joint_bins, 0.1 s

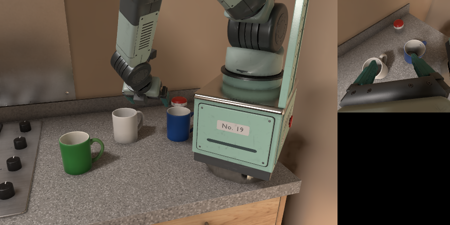R joints -81 55 -44 137 -18 25 -44, 283 24 1062, 22 -71 -66, -96 -29 -1, 94. Camera -165 748 1389, 43 -81 -40, -88 -47 1

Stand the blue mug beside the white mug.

146 117 133 134 136 124 126 254
